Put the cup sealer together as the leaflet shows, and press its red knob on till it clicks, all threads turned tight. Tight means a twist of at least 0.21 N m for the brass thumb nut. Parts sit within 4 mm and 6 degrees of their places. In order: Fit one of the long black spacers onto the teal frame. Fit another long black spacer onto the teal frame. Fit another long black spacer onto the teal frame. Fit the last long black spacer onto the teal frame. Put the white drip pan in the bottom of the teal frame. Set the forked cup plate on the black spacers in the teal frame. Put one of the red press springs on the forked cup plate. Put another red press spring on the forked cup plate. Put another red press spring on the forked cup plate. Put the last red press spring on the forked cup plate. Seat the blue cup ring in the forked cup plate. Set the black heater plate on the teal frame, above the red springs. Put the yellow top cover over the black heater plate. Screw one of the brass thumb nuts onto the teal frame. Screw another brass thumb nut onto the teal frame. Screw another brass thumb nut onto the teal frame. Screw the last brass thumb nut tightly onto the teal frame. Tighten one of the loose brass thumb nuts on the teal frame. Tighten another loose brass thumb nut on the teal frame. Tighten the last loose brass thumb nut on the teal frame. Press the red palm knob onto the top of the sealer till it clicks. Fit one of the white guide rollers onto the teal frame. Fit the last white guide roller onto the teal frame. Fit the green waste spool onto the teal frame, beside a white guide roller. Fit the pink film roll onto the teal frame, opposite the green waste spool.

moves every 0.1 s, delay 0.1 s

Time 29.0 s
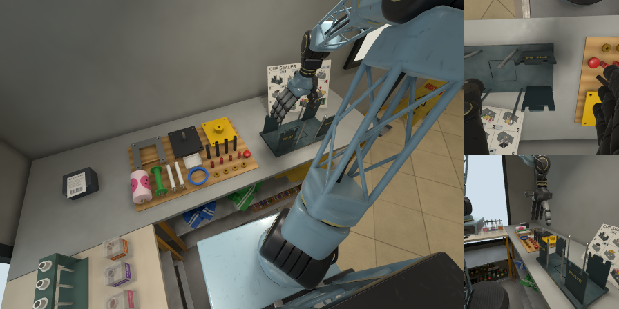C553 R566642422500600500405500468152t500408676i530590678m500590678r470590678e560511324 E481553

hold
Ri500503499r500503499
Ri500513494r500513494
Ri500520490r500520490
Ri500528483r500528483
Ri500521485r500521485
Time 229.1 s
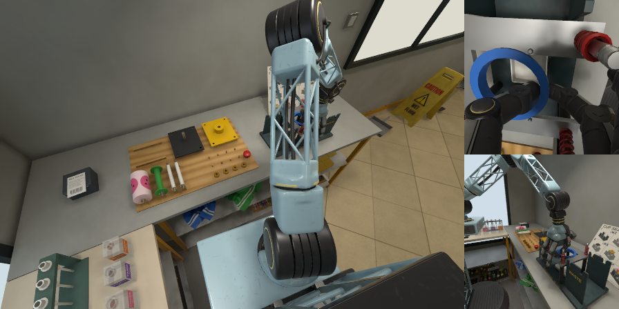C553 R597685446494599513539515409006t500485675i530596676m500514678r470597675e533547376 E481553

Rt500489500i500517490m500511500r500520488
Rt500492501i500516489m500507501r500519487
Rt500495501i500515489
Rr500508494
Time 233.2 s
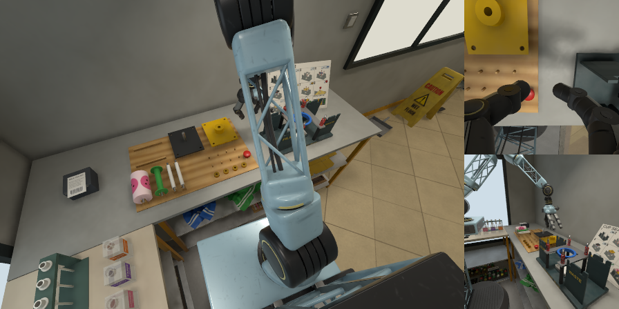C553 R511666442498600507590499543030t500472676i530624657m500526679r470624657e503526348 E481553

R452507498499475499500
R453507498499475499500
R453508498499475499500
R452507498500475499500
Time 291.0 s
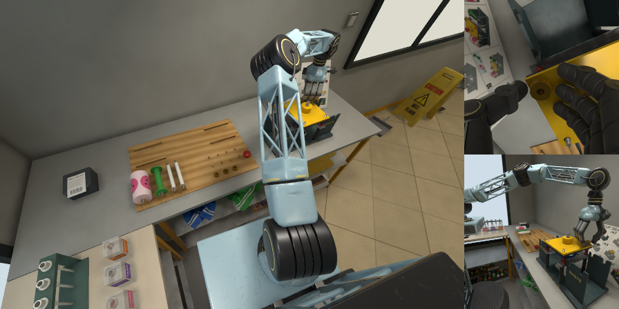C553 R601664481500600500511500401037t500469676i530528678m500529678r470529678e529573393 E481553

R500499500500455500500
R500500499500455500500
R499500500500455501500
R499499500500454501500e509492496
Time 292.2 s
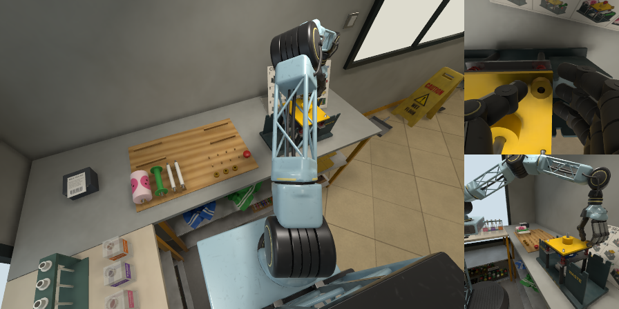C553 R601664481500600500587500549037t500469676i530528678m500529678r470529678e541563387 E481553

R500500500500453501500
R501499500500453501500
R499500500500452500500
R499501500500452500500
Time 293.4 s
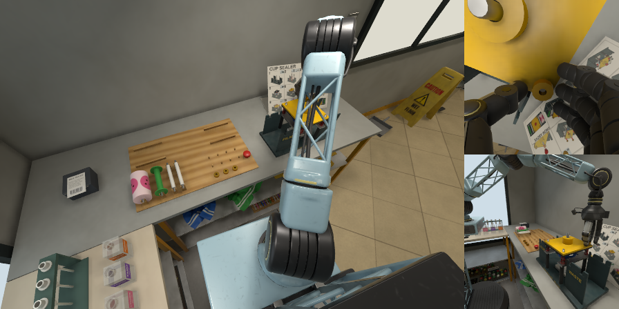C553 R601664480500600500417500556037t500469676i530528678m500529678r470529678e558556381 E481553

R500499500500453500500
R500500501500453500500
R499500500500453501500
R500500500500453501500e512499496
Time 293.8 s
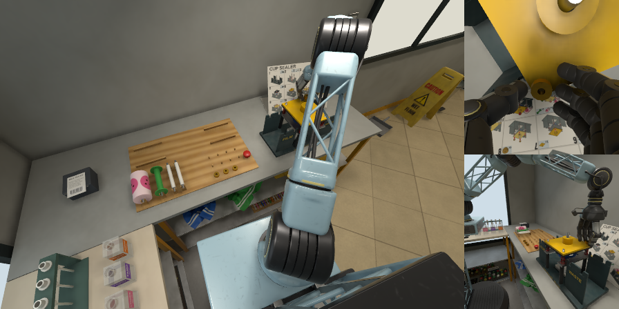C553 R601664481500600500400500492037t500469676i530528678m500529678r470529678e564556379 E481553

R500500500500453501500
R499500500500453500500
R500500500500453500500
R500500500500457501500
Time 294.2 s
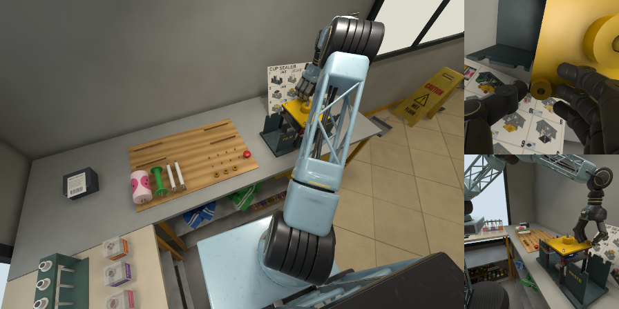C553 R601664481500600500427500432037t500469676i530528678m500529678r470529678e569556377 E481553

R500500500500464501500
R500500500500472500500t500503500i500497500m500496500r500497500
R500500499500480500500t500506500i500493500m500493500r500493500e512501496
R499501500500488500500t500509500i500490500m500490500r500490500
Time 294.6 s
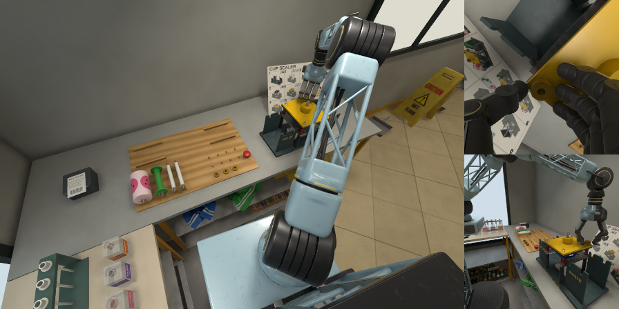C553 R601664481500600499462500407031t500471676i530526678m500526678r470526678e574556375 E481553

Rt500504500i500495500m500494500r500495500
Rt500498500i500495500m500499500r500495500
Rt500502499i500500499m500497499r500500499
Rt500507498i500499499m500495498r500498499
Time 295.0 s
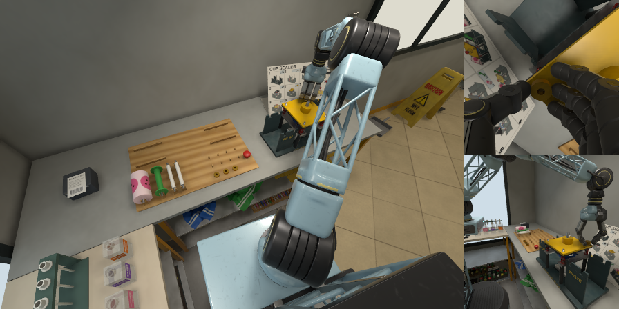C553 R601664481500600499466500406026t500474676i530519677m500523679r470520678e575557375 E481553

Rt500511497i500498499m500494498r500498499
R500499500500501500500t500509497
R500499499500511500500t500509497i500497499m500493498r500497499
R499500499501523500500m500492498
R499499499501535500500
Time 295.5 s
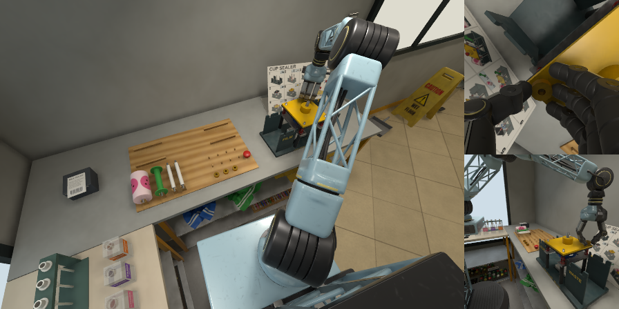C553 R601664481500600500457500410024t500476675i530517677m500523678r470517677e574556375 E481553

R500499499500543500500
R500500499499547500500
R500499499500548499500
R500499499500548499500
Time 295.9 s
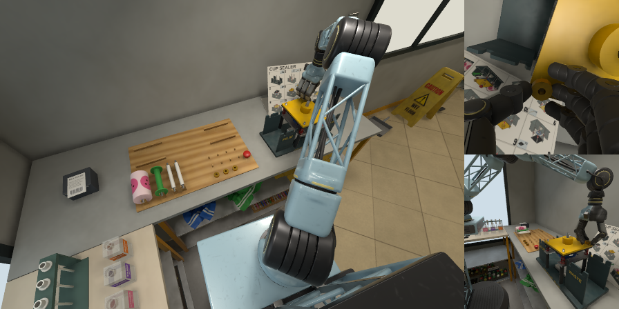C553 R601664481500600500413500450023t500476675i530516676m500523679r470516676e569556377 E481553

R500499499500548499500
R500500499500547500500
R500499499500547500500
R500499499500547500500
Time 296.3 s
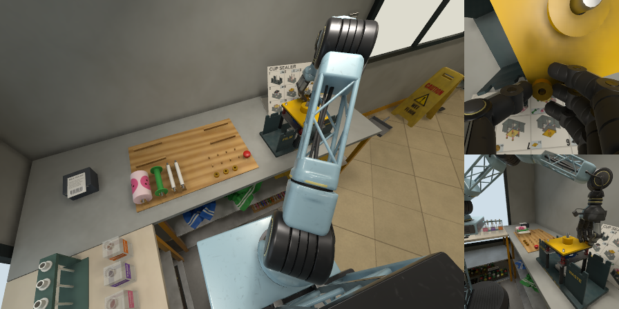C553 R601664481500600500401500516023t500476675i530516676m500523679r470516676e563556379 E481553

R499500499500547499500
R499500499500547499500
R499499500500548499500m500491497
R500499500500548500500
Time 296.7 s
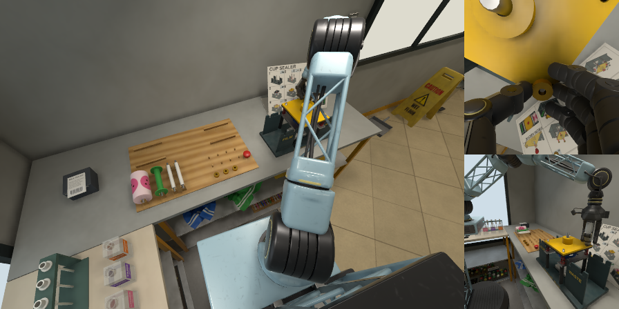C553 R601664481500600500433500574023t500477675i530516676m500523679r470516676e558556381 E481553

R500499500500547500500
R500499500500547499500
R500499500500547499500
R500499500500547499500
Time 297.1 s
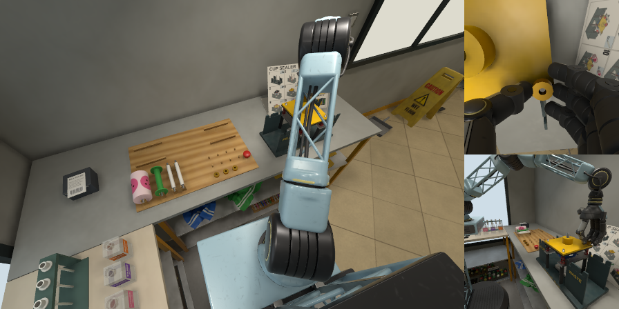C553 R600664481500600500494500600023t500477675i530516676m500523679r470516676e552558383 E481553

R501499500500547500500e484506505
R501499500500548500500
R500499500500548499500
R501499500500547499500
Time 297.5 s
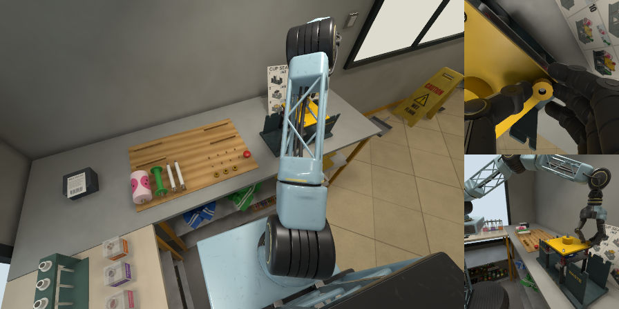C553 R601664481500600500559500581023t500477675i530516676m500523679r470516676e546560385 E481553

R501499499500547499500
R501499499500547500500
R501499499500547500500t500507498m500490497
R501499499500547500500
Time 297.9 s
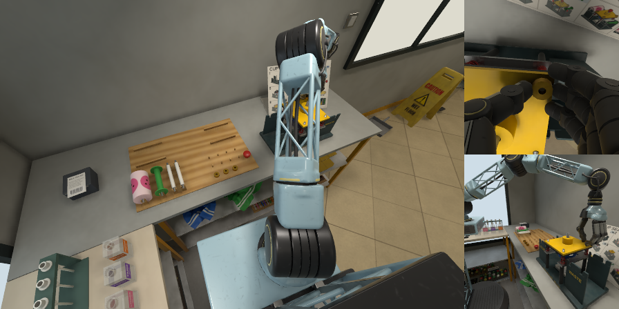C553 R601664481500600500596500527023t500477675i530516676m500523679r470516676e542563387 E481553

R501499499500548499500m500491497
R501499499500547499500e486510506
R500499499500546499500t500509497
R501499500500546500500
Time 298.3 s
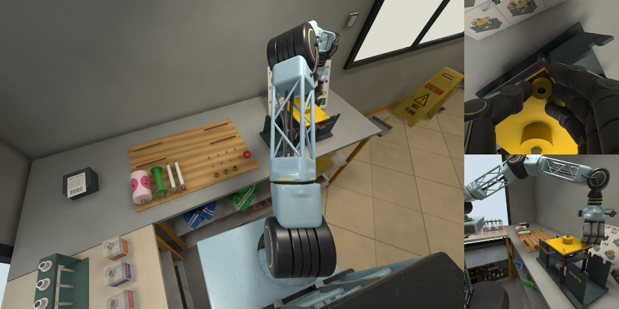C553 R600664481500600500592500461023t500476676i530516676m500522678r470516676e536566389 E481553

R501499499500546500500
R501499499500545500500i500499500
R501499499500545499500
R501499499500545499500
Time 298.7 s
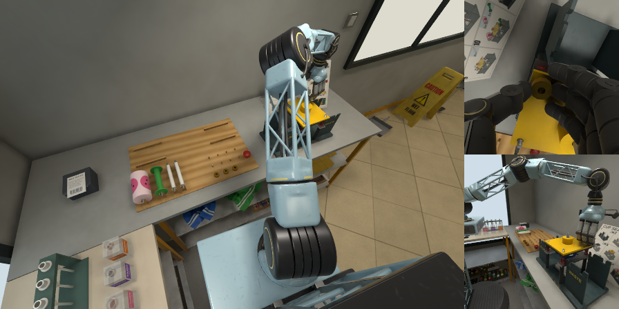C553 R600664481500600500550500413023t500476676i530516676m500522678r470516676e533569391 E481553

R501499499500546499500e489511505
R501499499500546500500
R502499498500546500500e484521509
R502499498500541500500r500499500e480529511
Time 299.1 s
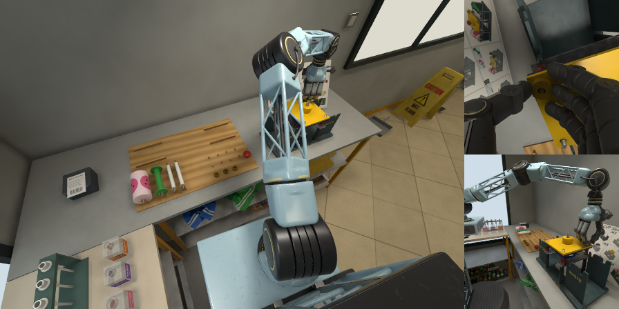C553 R600664481500600500487500401023t500476676i530515676m500522678r470516676e528575393 E481553

R501499499500534499500
R501499499500526499500t500504499m500496499
R501499498500519500500t500499500m500499500r500501500e496506502
R500500499500512500500i500501500m500500499
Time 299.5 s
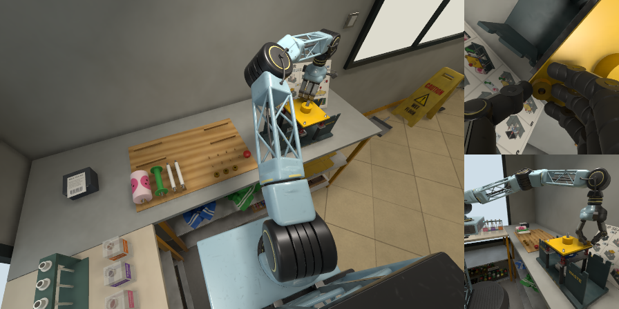C553 R601664481500600500444500417024t500476676i530515676m500523679r470516676e523581396 E481553

Rt500499500m500500499r500502500
R500500499t500499500i500502500m500501500r500502500
Rt500498500i500503500m500502500r500503500
Rt500494500i500507500m500505500r500507500
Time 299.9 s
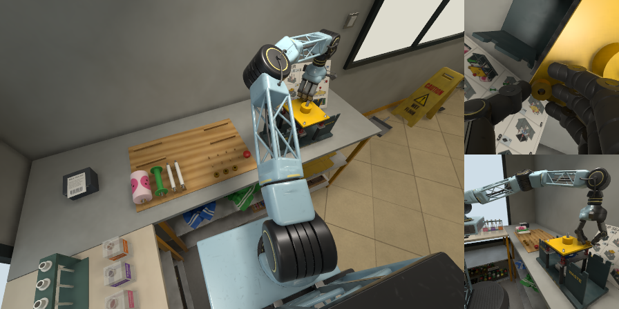C553 R601664481500600500438500421027t500474676i530517676m500524678r470518676e523582396 E481553

Rt500493500i500510501m500505500r500509501
Rt500495500i500509502r500508502
Rt500499500
R500500500500493500500i500503501r500503501
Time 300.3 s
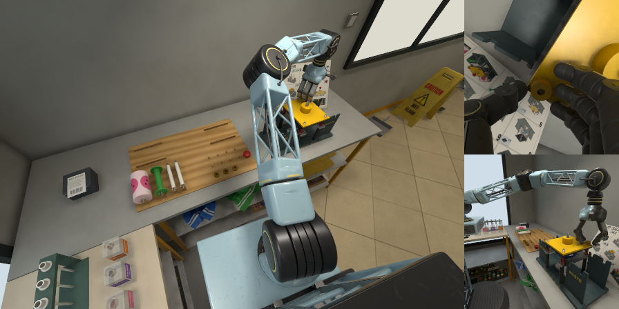C553 R601664480500600500439500421038t500467676i530526678m500529678r470526678e523582396 E481553

R500500500500482500500r500502500
R500500500500470500500e509485495
R500500500499461500500i500501500e519473490
R500499500499456501500
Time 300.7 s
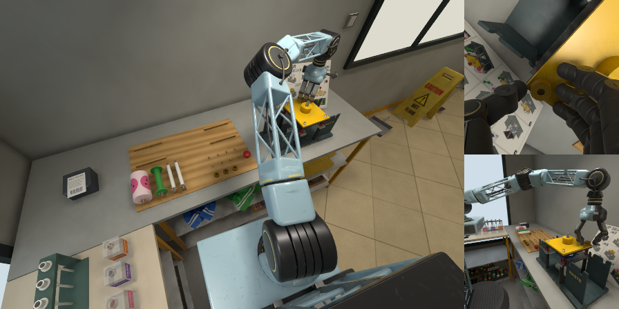C553 R601664480500600500465500406037t500468676i530528678m500529678r470529678e527576394 E481553

R500498500500455501500
R499500500500455500500
R499499500500455500500
R500500500500455500500
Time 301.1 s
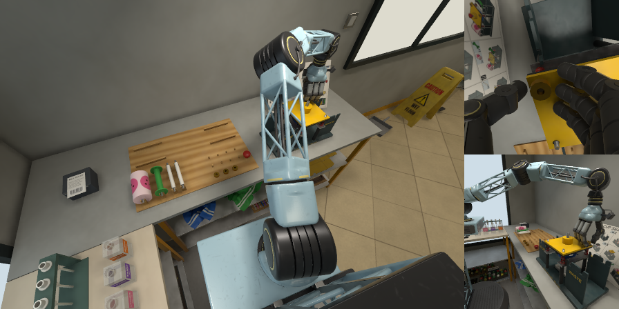C553 R601664481500600500528500404037t500468676i530529678m500529678r470529678e532570391 E481553

R500500500500455501500
R500500499500454501500
R500499500500454501500
R500499500500454500500e508493496
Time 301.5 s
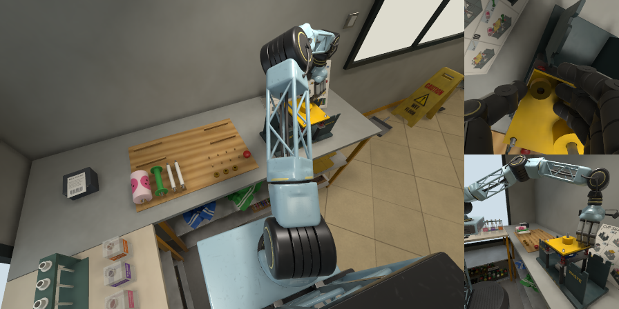C553 R601664481500600500581500441037t500468676i530529678m500529678r470529678e537566389 E481553

R499500500500454500500
R499500500500453500500
R501499499500453501500
R501500499500453501500
